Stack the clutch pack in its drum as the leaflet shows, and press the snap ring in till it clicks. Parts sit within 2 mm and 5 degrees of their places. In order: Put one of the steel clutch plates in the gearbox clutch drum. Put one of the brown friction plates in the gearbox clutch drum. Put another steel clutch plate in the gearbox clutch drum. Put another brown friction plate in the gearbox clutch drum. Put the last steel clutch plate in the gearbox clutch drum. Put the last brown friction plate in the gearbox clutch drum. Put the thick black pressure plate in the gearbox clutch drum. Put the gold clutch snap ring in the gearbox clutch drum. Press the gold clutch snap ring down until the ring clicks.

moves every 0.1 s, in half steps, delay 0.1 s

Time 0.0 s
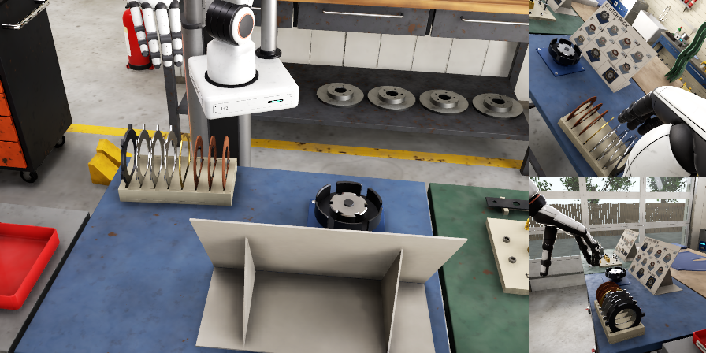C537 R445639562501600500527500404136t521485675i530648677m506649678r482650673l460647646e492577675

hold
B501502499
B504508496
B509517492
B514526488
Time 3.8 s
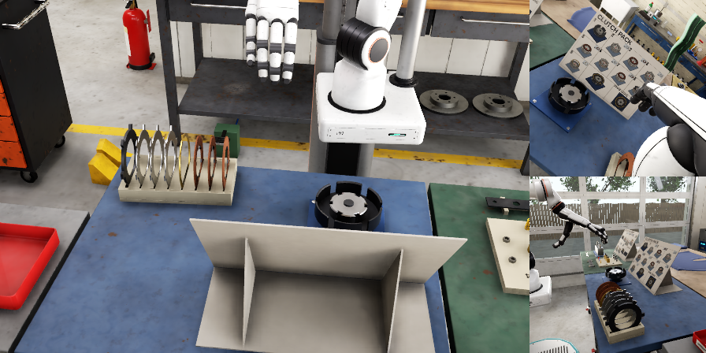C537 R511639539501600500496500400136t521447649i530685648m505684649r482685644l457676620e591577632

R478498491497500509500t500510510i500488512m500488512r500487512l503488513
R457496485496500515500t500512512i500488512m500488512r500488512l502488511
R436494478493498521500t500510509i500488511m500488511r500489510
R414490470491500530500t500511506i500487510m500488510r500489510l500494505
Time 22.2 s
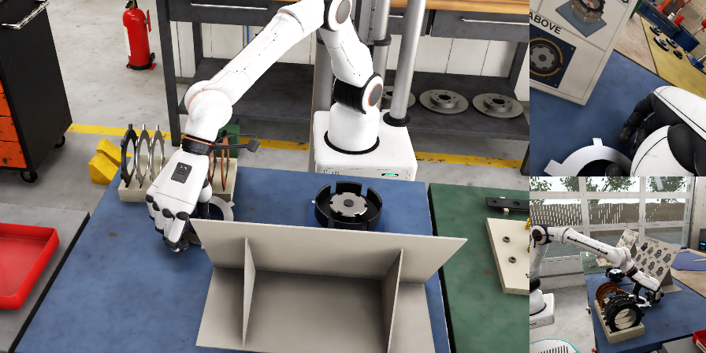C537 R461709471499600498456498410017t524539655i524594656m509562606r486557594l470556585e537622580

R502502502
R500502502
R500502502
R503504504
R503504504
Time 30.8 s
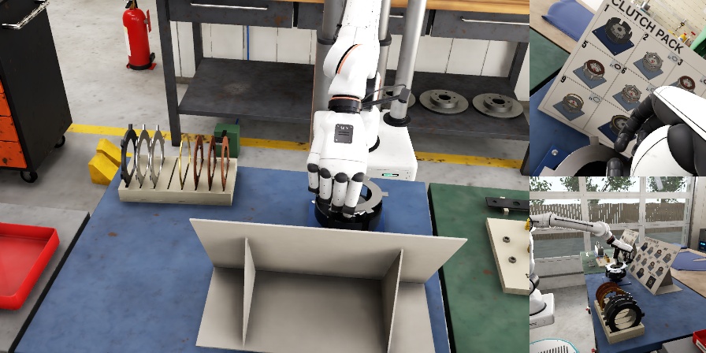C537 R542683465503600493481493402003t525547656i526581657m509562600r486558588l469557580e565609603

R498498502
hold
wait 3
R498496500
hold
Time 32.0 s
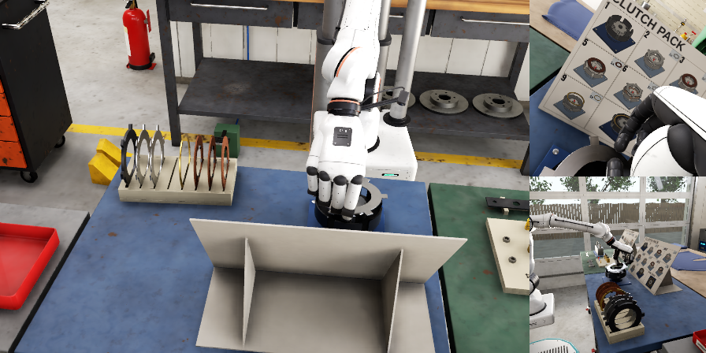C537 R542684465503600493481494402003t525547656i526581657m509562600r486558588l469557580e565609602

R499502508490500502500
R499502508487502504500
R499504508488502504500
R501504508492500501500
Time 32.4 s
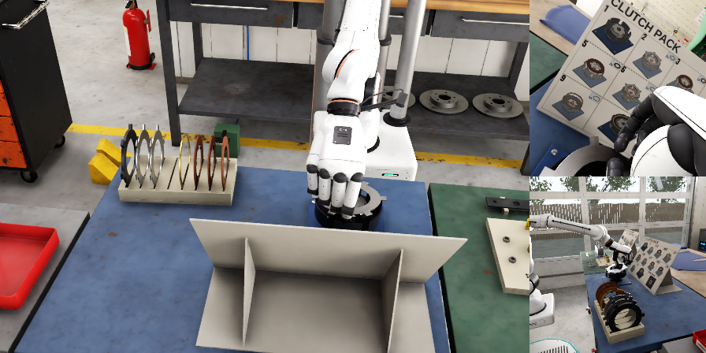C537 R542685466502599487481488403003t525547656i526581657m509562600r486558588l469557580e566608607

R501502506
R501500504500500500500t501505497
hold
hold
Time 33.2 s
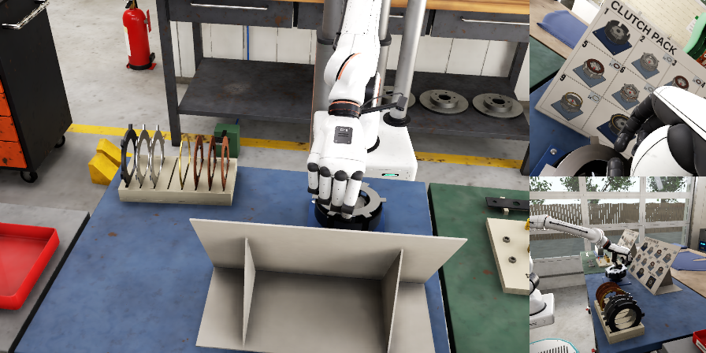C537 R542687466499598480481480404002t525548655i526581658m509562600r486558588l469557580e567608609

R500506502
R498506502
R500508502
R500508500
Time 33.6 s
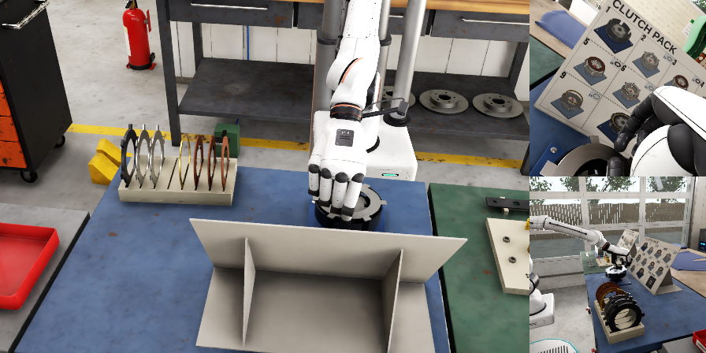C537 R542689466497598479480479404002t525548655i526581658m509562600r486558588l469557580e567608610

R500506500
hold
R500500502t500504499i501496497
hold
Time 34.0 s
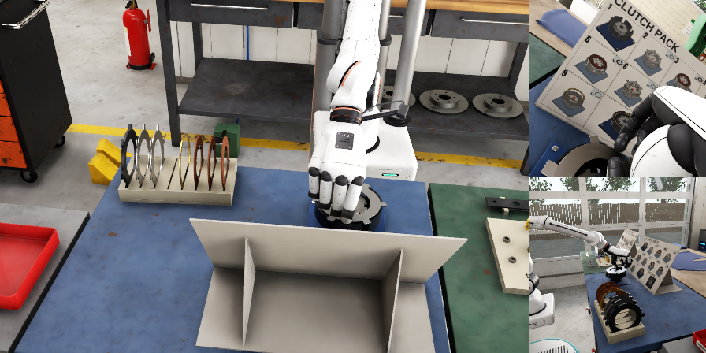C537 R542690466497598479480479404002t525549654i526582658m509562600r486558588l469557580e567608610

hold
R498498502
hold
R496498503
R497500505
hold
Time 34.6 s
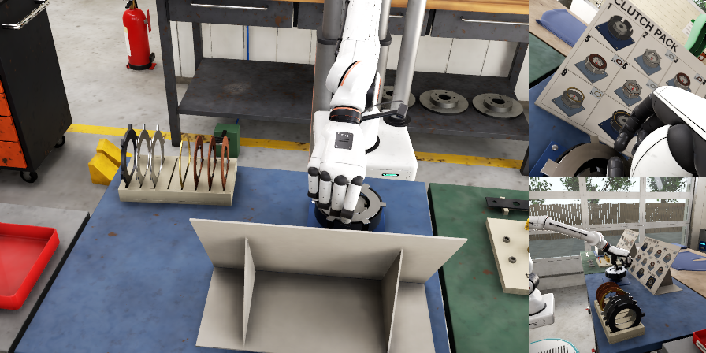C537 R542690466497598479480479404002t525549654i526582658m509562600r486558588l469557580e567608610

hold
R500498500
hold
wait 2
R498498500500498500500
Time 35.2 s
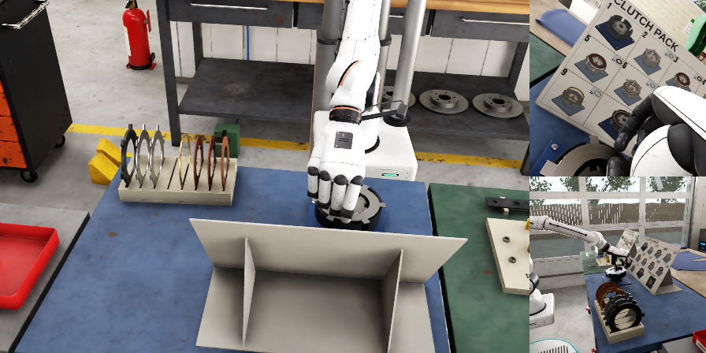C537 R542690467497598479480479404002t525549655i526582657m509562600r486558588l469557580e567608610

R498498498500496500500
hold
hold
hold
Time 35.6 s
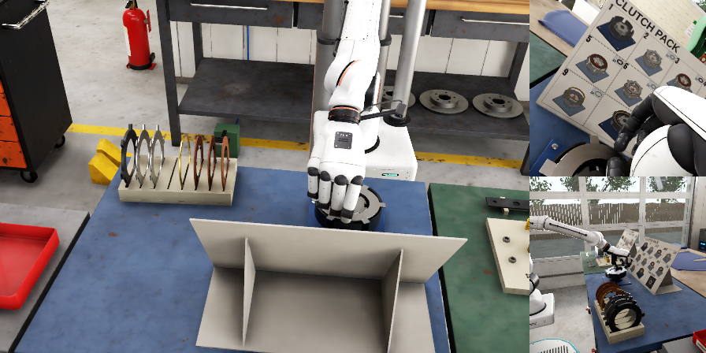C537 R541690466497598479482479404002t525548655i526581657m509562600r486558588l469557580e567608610

R500498500
R500498502
hold
R500500502
R500500502
hold
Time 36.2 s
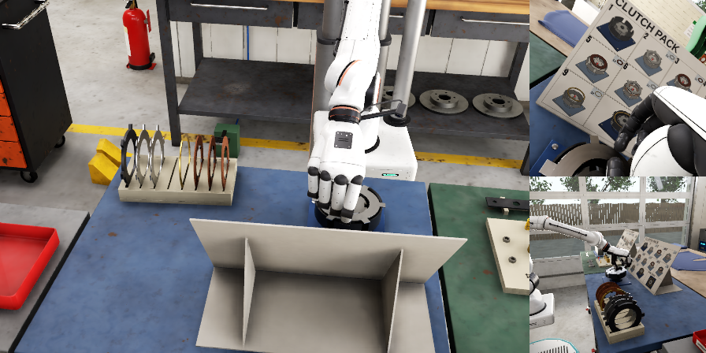C537 R542690467497598479482479404002t525548655i526581657m509562600r486558588l469557580e567608610

R500498502
hold
Rt500503499
Rt500501499i500499499
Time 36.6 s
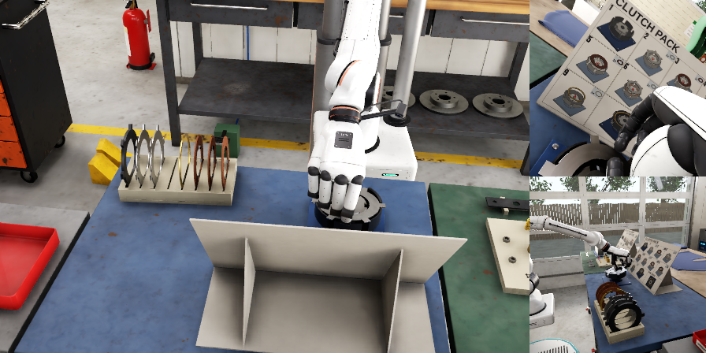C537 R542690467498598479482479404003t525548655i526581657m509562600r486558588l469557580e567608610

R500498502t500500499i500501500
Rt500499499i500502500
R500498502498498500500t500498500i500503501
Rt500498500i499503501
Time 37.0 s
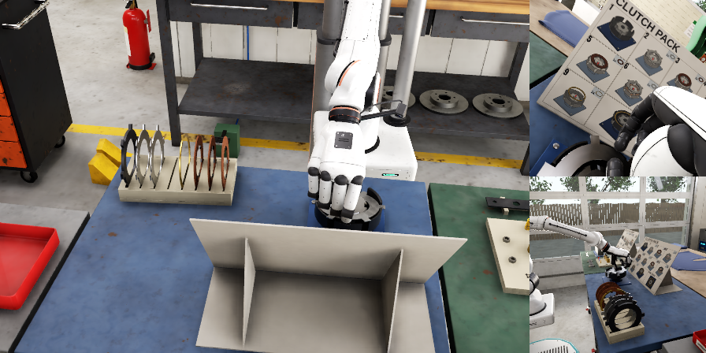C537 R542690467498598479482479404004t525547655i526582657m509562600r486558588l469557580e567608610

Rt500495500i499507500m500500501r500500501l500500501
Rt499489500i498512499m500500503r500500503l500500502
Rt499487500l501499503
Rm499500504r500500503l501499503
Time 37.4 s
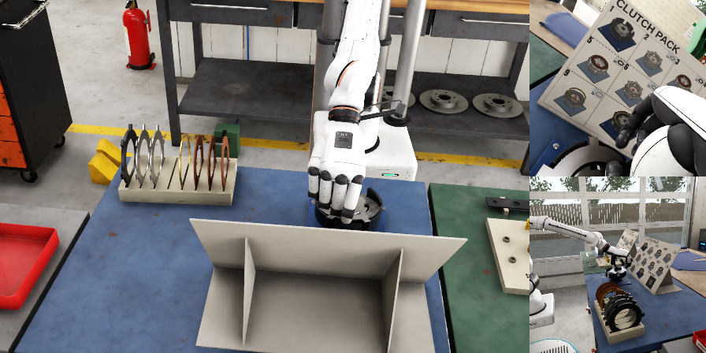C537 R542690467498598478483478404014t525541655i525590657m509562601r486558589l469557581e567608610

Rt499494500i500501500r500499502
Rt499497500r500499502l500500502
Rt499498500m500500501r500499502
Rt499499500l500500501
Rt499500500
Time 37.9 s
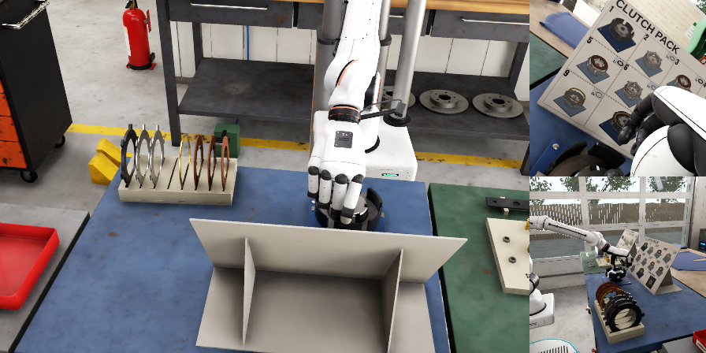C537 R542690467498598478483478404025t523532654i524596656m509562605r486557594l470556585e567608610

Rt500501501
R498498502t500502501
R498496500
R500494500t500502500
R500488500t500502500
R500480502t501503500
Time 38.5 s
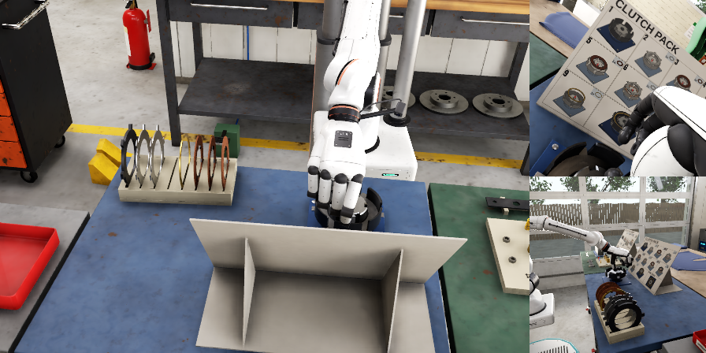C537 R542689467498598478483478404023t523534655i524596656m509562605r486557594l470556585e567608610

R500468502t500503500
R500458502t500502500
R498454500
R498454502
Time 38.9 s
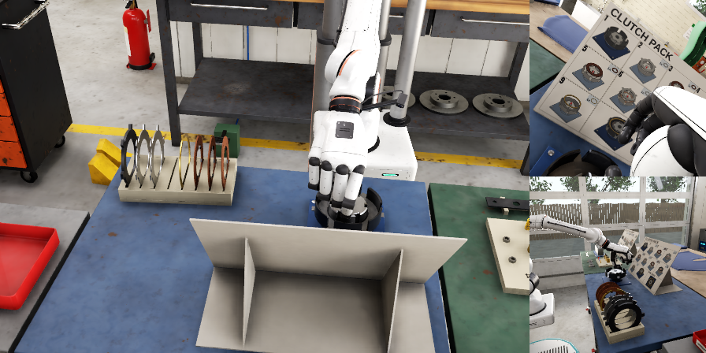C537 R542683467498597478483478404020t524537655i524596656m509562605r486557594l470556585e568608612

R500462502
R500476502
R500488500
hold
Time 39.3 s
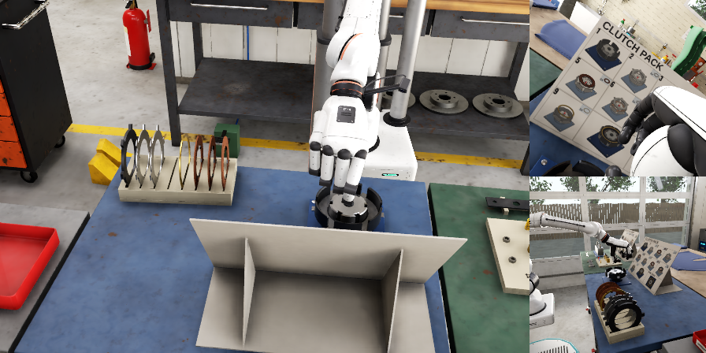C537 R542675467498598478483478404020t524538655i524596656m509562605r486557594l470556585e568608613

hold
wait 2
Rt500498502i499504502m500501502
Rt500482513i499523506m499507517r499501508l501499502
Rt500453518i499550505m497538546r497515539l501497519
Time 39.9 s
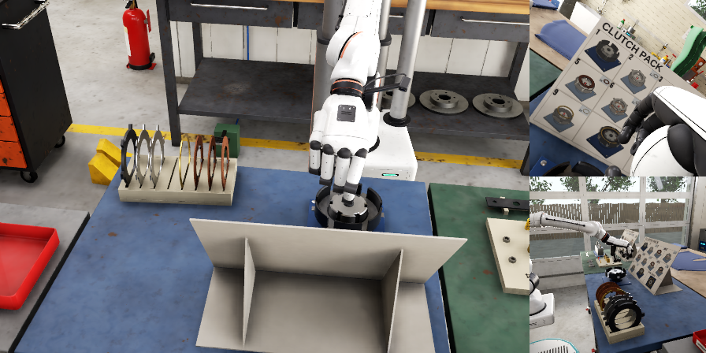C537 R542675467498598478483478404023t524536657i523599658m509562607r486557594l470556585e568608613

Rt496428502i504570493m497592548r493562562l495529557
Rt497433483i507554488m498611521r492613543l488590553
Rt497458477i506535486r499609506l482620508
Rt500482485i503516492l491586477
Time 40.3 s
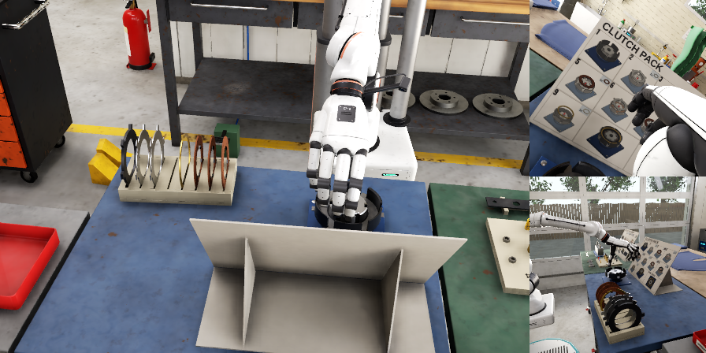C537 R542675467498598478483478404136t520462662i528673653m505666657r478645660l461616650e568608613

Rm500510495r504522488l498537472
Rl501511487
Rt500499499
R495498505502500502500t500506503i500495506m500494506r500495506l503494508
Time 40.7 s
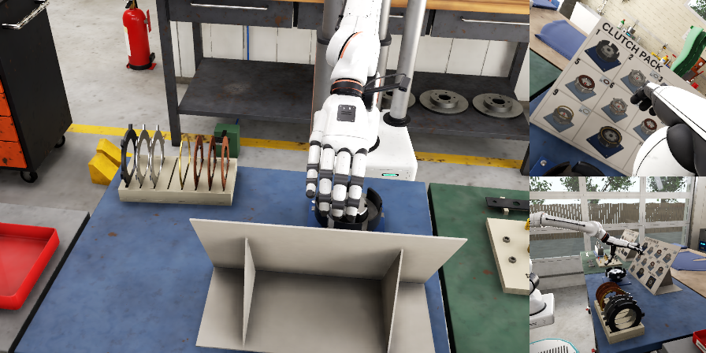C537 R542675467498598478483478404136t521447649i530684648m505685649r482685643l455679616e568608613

R490496512503496508500t500510508i500489511m500488512r500489512l504489513
R478494524505492517500t500512511i500487512m500488512r500488512l504490512
R460490537507488527500t500512510i500487511m500488511r500487512l502490510
R439488549509488533500t500510508i500490509m500495505r500494505l501496504
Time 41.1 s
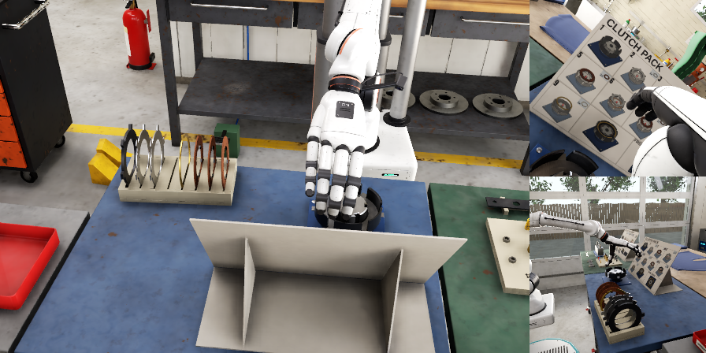C537 R538674470489598481489479403136t521459659i529672659m505673661r483674656l459669629e568607614

R420488558514490536500t500508505i500496504m500495505r500494505l500496504
R405488564516494536500t501502502i500501499m500499500
R397490566515498532500t500497498i500498500m500497501l500499501
R397494566517502528500t500493496i500498502m500497502
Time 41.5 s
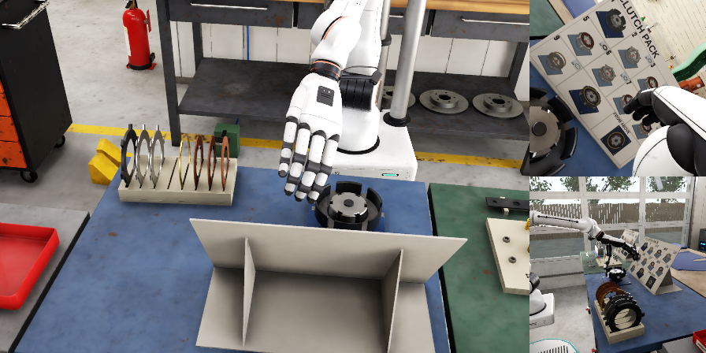C537 R518672483466593488500487401136t522467665i529667664m505668666r483667662l460663634e570608620

R396494568518504525500t500500499
R398494570518506523500t500504501
R397494576518508521500t500505502
R409494574515510520500t500505502i500496501m500498500
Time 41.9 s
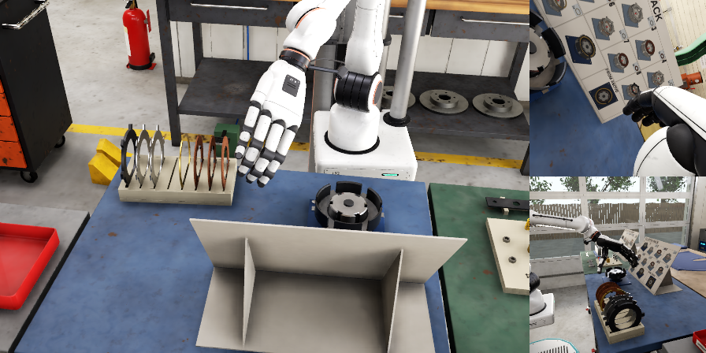C537 R498671497451587498500497400136t522466664i529665667m505665668r483666662l460663635e572608622

R425494563513508516500t500500501i501500500m500501500
R445496550512506512500
R463498534510506509500i500502499
R479496520
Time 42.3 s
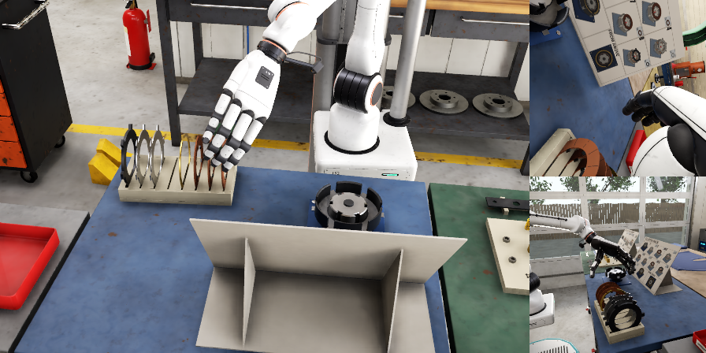C537 R479669512442581509494507400136t521468666i530664667m505665668r483666662l460663635e574608623

R493498507
hold
hold
hold
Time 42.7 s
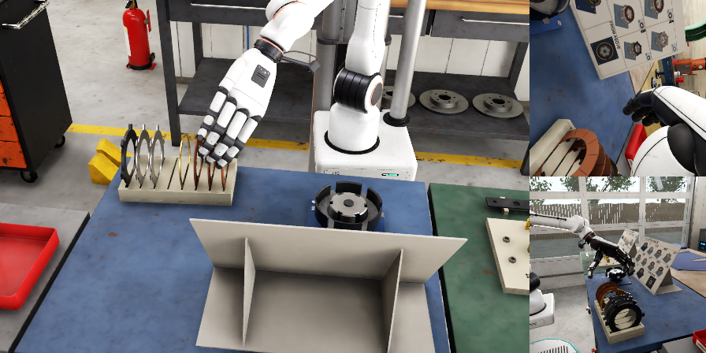C537 R478669513441580511493508401136t521468666i530664666m505666668r483666662l460663635e574608623

hold
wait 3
R501514504t500506504i500495504m500493505r500494504l500494505
R497532509500500498500t500512507i500490507m500488508r500488508l500488509
R496556515499500496500t500512507i500488508m500486508r500488508l500487509
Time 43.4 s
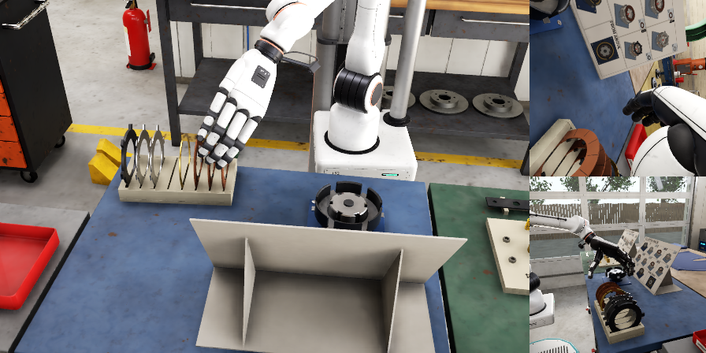C537 R478670514441580511493508401136t521469666i530664667m505664669r483665663l460661636e574608623

R497574519497500496500t500508505i500488507m500486505r500488506l500489507
R501576516t500506503i500488505m500487502r500487503l501491506
R504566513t500509503i500487503m500489501r500488501l501493504
R504548510t500513502i500490501m500489500r500489500l500494503
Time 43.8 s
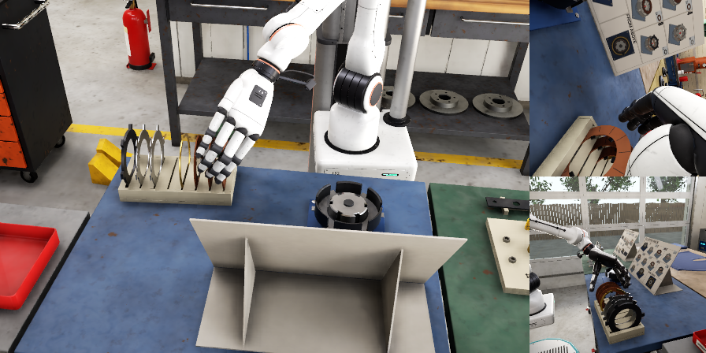C537 R477685517442581510493507401136t521482674i530648677m505645678r483648672l460646647e574608623

R503530506t500509501i500490500m500495500r500494500l500496502
R500512502i500496500m500495500r499494500l499496502
R500504502t500503501i500499500m500499500r499494500l500497501
Rt501511502i500498501m500497500
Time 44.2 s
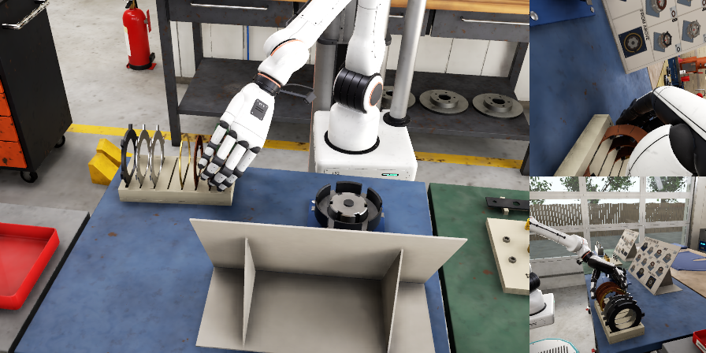C537 R478692518442581510493507401122t521493676i529636678m506636678r483637672l461636651e574608623

Rt501518503i500493502m500496501
Rt501518502i500490501m500496500
Ri500487502m500496500r500499500l500499501
Rr500498500
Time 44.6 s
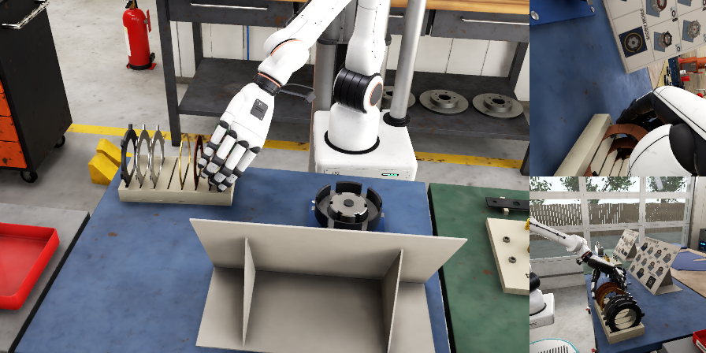C537 R478692518442581510493507401116t520498677i530639678m506632678r482632672l461634652e574608623

hold
Rt502515501i499486501
hold
Ri499487502m500508500r501506500l500507497
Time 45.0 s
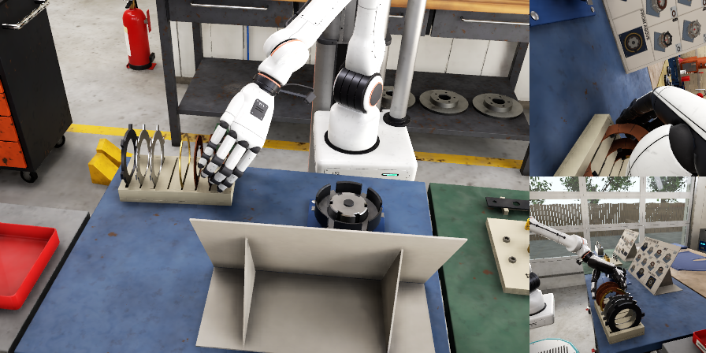C537 R478692518442581510493507401115t521498677i530638678m506630678r482631672l461633653e574608623

Rt502514502r500508499l500505498
Rm500508500r500508499l499503499
Rm500508500r499508499l498502499
Rt501514501m500508499r500508499
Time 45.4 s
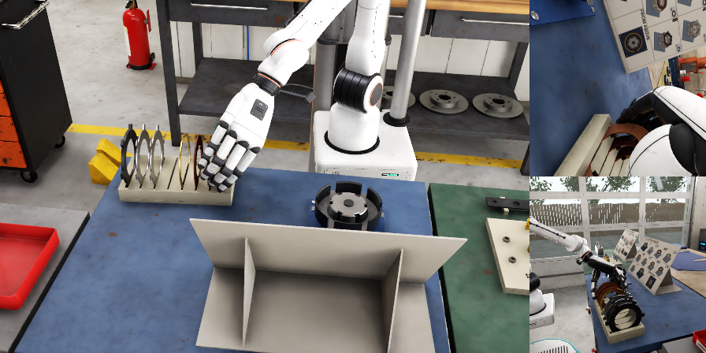C537 R478692518442581510493507401118t521499677i530639678m506638678r482638671l461638651e574608623

Rm500508499r500508498
Rm500508499r500508498l499505498
Ri500486502m500508499r499507498l499505497
hold
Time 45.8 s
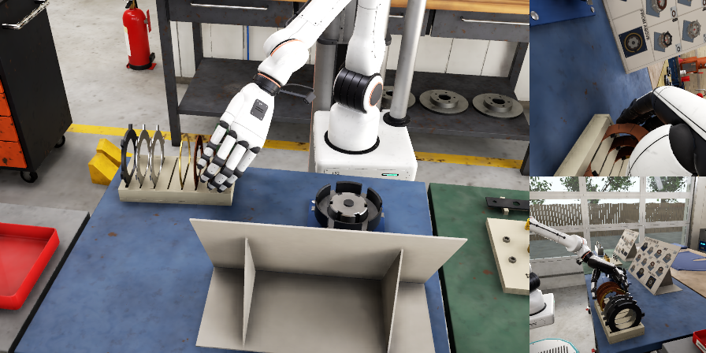C537 R478692518442581510493507401123t521499677i530639678m505648677r482649670l459640649e574608623

hold
R502498500
R502496500
R502484500
